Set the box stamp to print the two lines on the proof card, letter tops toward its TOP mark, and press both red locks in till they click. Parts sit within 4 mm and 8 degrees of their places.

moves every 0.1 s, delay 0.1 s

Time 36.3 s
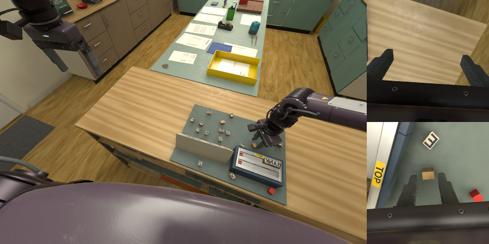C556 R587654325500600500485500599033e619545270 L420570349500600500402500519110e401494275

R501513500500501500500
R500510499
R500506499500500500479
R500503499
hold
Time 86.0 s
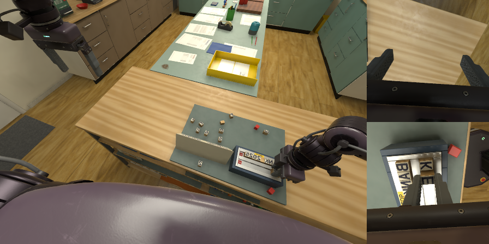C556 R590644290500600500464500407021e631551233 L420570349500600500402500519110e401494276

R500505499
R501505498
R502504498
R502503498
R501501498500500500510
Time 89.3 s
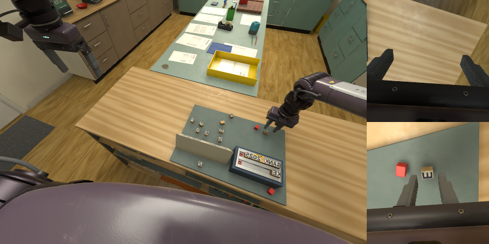C556 R610652344500600500586500449033e614549277 L420570349500600500402500519110e400494275

hold
hold
R499505499
R499511499
R499513499
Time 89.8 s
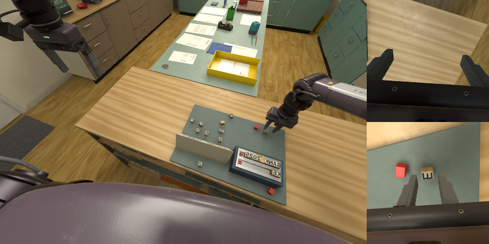C556 R610654344500600500586500449033e614550277 L420570349500600500402500519110e401494275

R500512500
R500510499
R500507499500500500479
R500503499
hold
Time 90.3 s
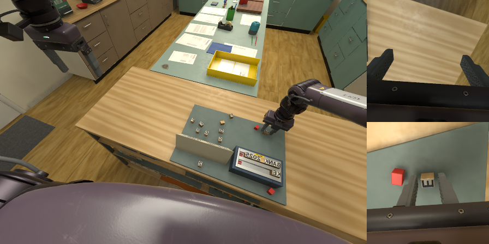C556 R610660345500600500586500449027e612553279 L420570349500600500402500519110e400494275

hold
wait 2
R500498498
R498493495500497500500
R496487490500492500500
R491482477500481500500
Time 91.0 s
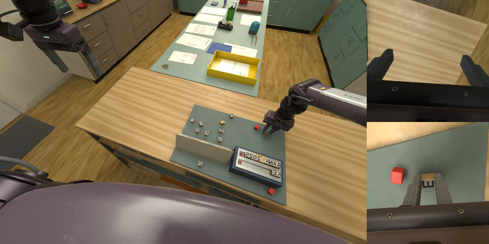C556 R609658343500600500588500452021e614551277 L420570349500600500402500519110e400494275

R486477465500469500500
R482475457500462500500
R480475453500458500500
R480476452499457500500e515492467
R481477453499457500500
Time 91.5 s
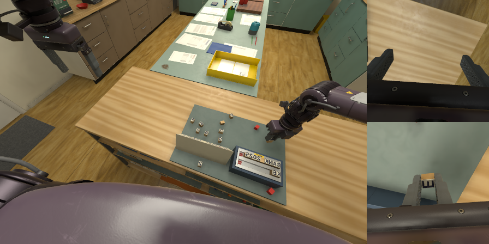C556 R600645323500600501599500516021e625543258 L420570349500600500402500519110e401495275

R480482452499456500500
R479487451499455500500
R480495452499456500500
R482502456499461500500
R488508470499473500500
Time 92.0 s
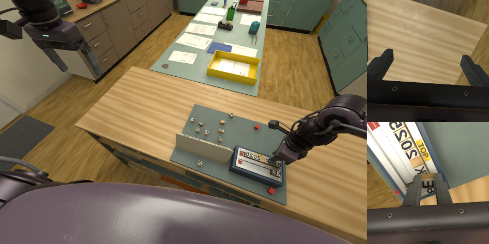C556 R589638298500600500554499584021e630544240 L420570349500600500402500519110e401494276

R494511485500486501500
R498508495500495501500
hold
hold
hold
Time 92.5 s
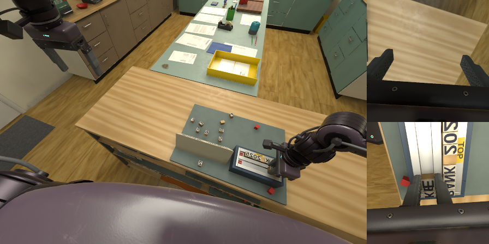C556 R587642292500600500537500593021e630545238 L420570349500600500402500519110e401494275

R499499498
hold
R499500499
R498502499
R498504499500500499500
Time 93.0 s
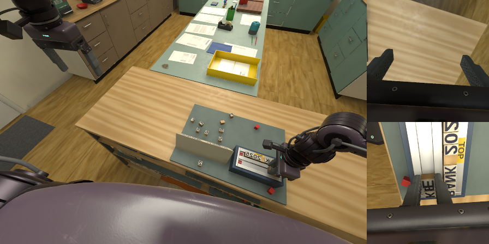C556 R586642292500600500537500593021e630546239 L420570349500600500402500519110e401494276

R500505499
R500505499
R500505499
R501505498
R502504498
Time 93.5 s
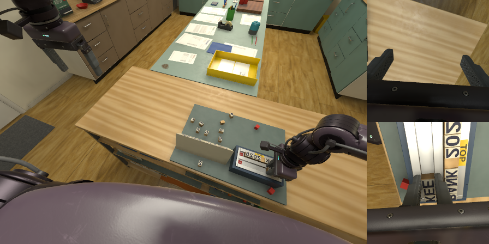C556 R586645292501600500537500593021e630546240 L420570349500600500402500519110e401494276

R502503498
R502501498500500500510
R501500498500500500506
hold
hold
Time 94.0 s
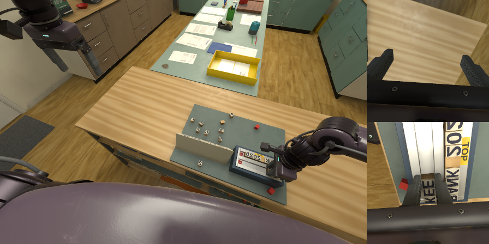C556 R587646291500600500537500593021e630546240 L420570349500600500402500519110e401494275

hold
hold
hold
hold
R500491500
R500483501
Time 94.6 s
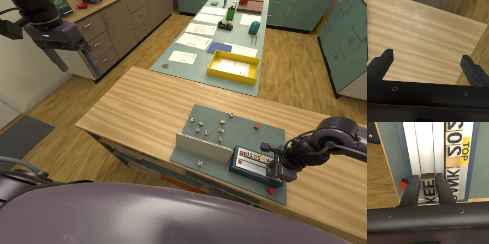C556 R587645291500600500537500593027e630546239 L420570349500600500402500519110e401494276

R497480507500499500500
R495482516500497500506
R492490533500494500500
R488498547500491500500
R486503554499490500500
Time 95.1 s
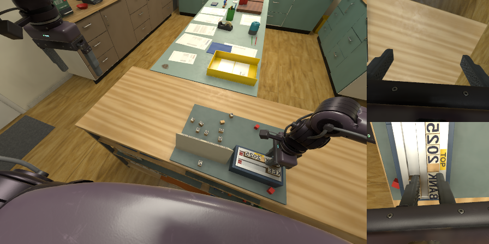C556 R584638306500600500529500596027e627542253 L420570350500600500402500519110e401494276

R485505556500490500500
R485506555501490500500
R486506554501490500500
R487507554501490500500
R487509554501490500500e460502543
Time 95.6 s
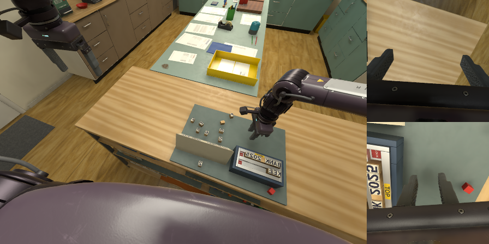C556 R577641334501600499512501599033e615541275 L420570349500600500402500519110e401494275

R487511554500490500500e456507541
R487511555501490500500e452513538
R488513552501490500500
R490513546501491500500
R493511532501494500500
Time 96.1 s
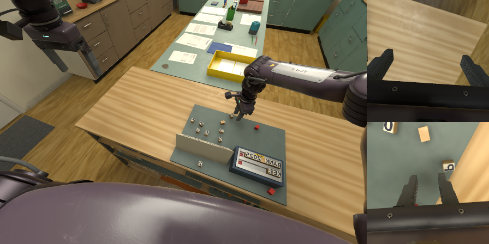C556 R569649366500600499491501600033e585548299 L420570349500600500402500519110e401494274

R497509518501497500500
R500505506
R502502500
hold
hold
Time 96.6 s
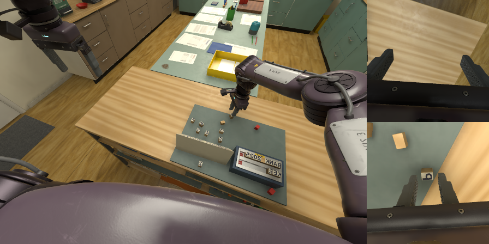C556 R568652372500600500488500599033e577553302 L420570349500600500402500519110e401494275

hold
hold
R501499496
hold
hold
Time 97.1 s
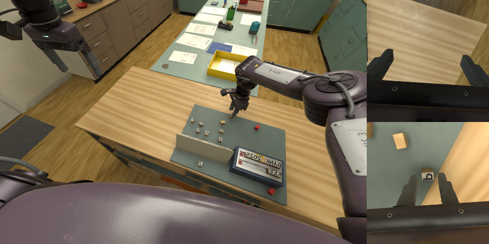C556 R568652371500600500488500599033e577553302 L420570349500600500402500519110e401494275

hold
hold
hold
R502504497
R502509497500501500500
R502512498
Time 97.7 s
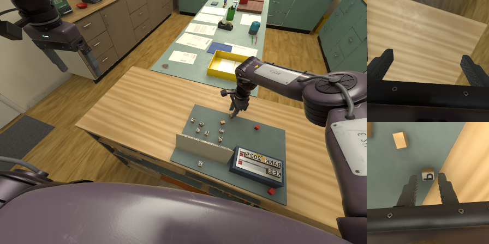C556 R569654371500600500489500599033e577554302 L420570349500600500402500519110e401494275

R501512498
R501510498
R500507498501500500479
hold
R501500497
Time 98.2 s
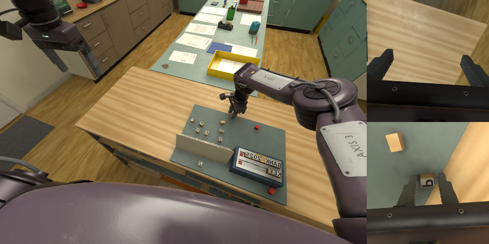C556 R569659371500600500489500599033e575557302 L420570349500600500402500519110e401494274

hold
hold
hold
R501499496
R502493492500501500500
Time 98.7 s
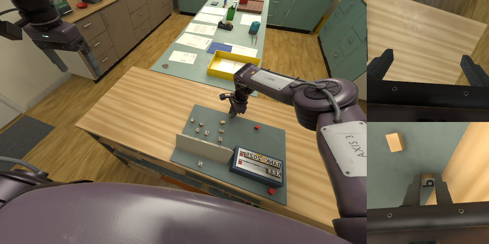C556 R569659371500600500489500599021e576557302 L420570349500600500402500519110e401494275

R504487485500503500500
R507483470499505500500
R509481456499507500500
R510479448500509501500e553484471
R511480444500510501500e549490466
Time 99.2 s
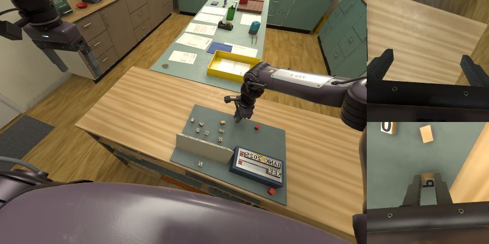C556 R572651353500600500500500600021e598548291 L420570349500600500402500519110e401494274

R512481442500510500500e544490463
R511482442499509500500e535486464
R511482443499510500500
R511484442499510500500
R512486441499510500500
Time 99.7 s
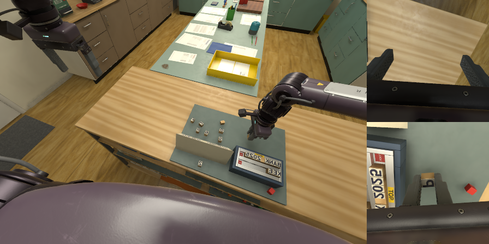C556 R578640323501600501519499598021e620541269 L420570349500600500402500519110e401494275

R512490441499510500500
R512496442499510500500
R511502446499510500500
R507508461499507500500
R504511479499503500500
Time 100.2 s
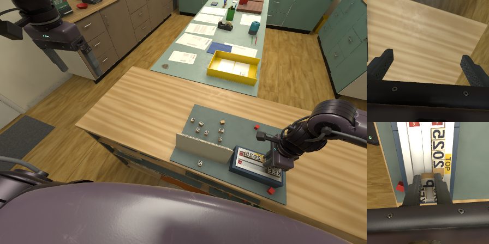C556 R583639295500600501535499594021e629546244 L420570349500600500402500519110e401494276

R502508492
R500503498500501500500
hold
hold
hold
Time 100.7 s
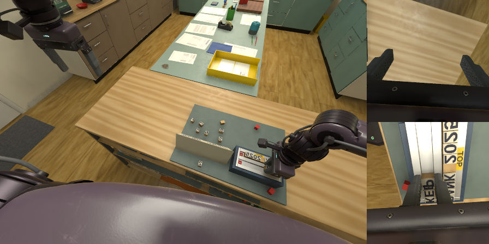C556 R583642293500600500537500593021e630547242 L420570349500600500402500519110e401494275

R499502499
R498504500500500501500
R499505500500501501500
R499505500
R499505499
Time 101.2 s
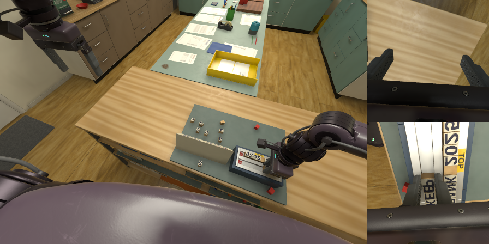C556 R583644293500600500537500593021e629547243 L420570349500600500402500519110e401494276

R500505499
R501504498
R502504498
R502503498
R502501498500500500510
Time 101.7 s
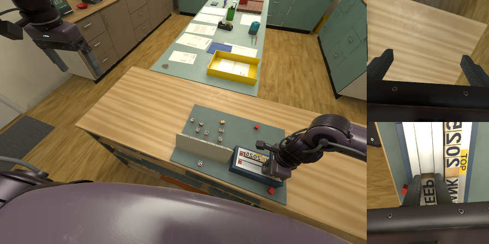C556 R583646293500600500537500593021e630548243 L420570349500600500402500519110e401494276

R501501499500500500506
hold
hold
hold
R500500499
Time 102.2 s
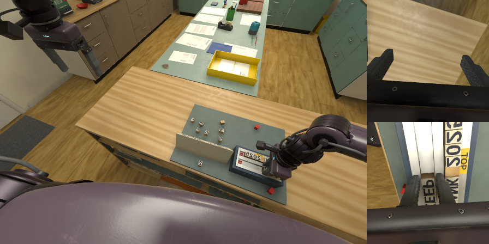C556 R584647293500600500537500593027e630548243 L420570349500600500402500519110e401494276

hold
hold
R500499499
hold
hold
R500499501
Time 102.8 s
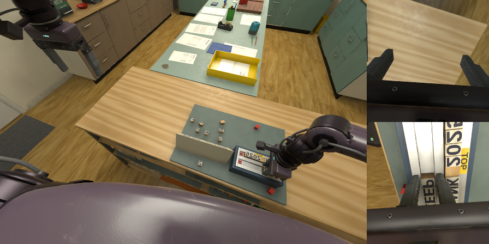C556 R584647293500600500537500593027e630548243 L420570349500600500402500519110e401494276

hold
hold
hold
R499491499
R499482501
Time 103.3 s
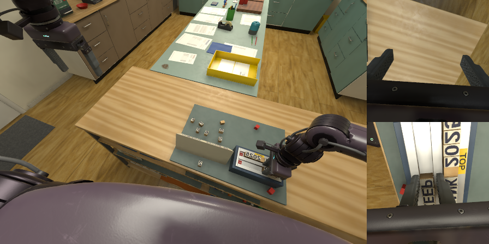C556 R584646293500600500537500593027e630548243 L420570349500600500402500519110e401494276

R496480508500504500500
R491483517500508500506
R484491533500514500500
R479500547500520500500
R475505553500522500500e473494560
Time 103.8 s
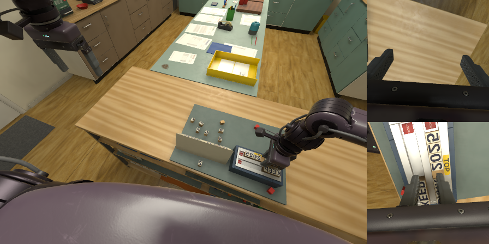C556 R579638305500600500552500585027e625545258 L420570350500600500402500519110e401494276

R474506555500523500500
R475507554500523499500
R475509553501524500500
R475511553501523500500
R477512553501523500500
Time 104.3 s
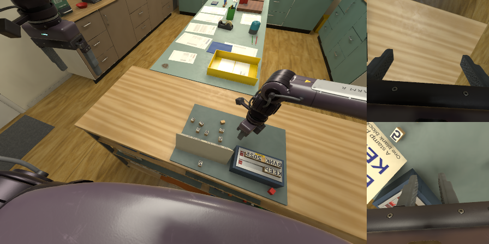C556 R565642335500600499584500554033e607546285 L420569349500600500402500519110e401494275

R478514551501522500500
R480515547501520500500
R485514533501514500500
R493511518501508499500
R500506507501504499500
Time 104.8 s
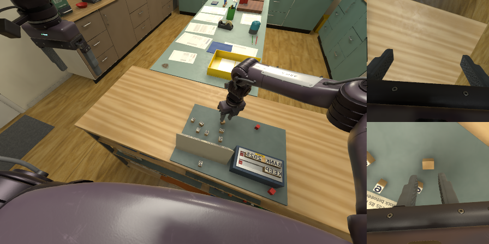C556 R554650359500600499597500522033e586554298 L420569349500600500402500519110e402494274

hold
R502500498
hold
hold
hold
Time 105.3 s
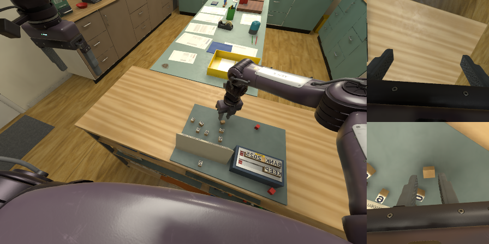C556 R554651361500600500598500520033e585554299 L420569349500600500402500519110e401494275

R502505499
R503511499
R502513499
R501512499
R501510498
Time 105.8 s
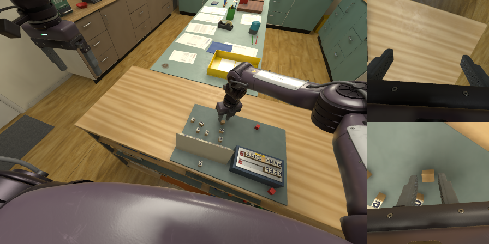C556 R554656361500600500598500520033e584557299 L420569349500600500402500519110e401494275

R501507499500500501479
hold
hold
hold
hold
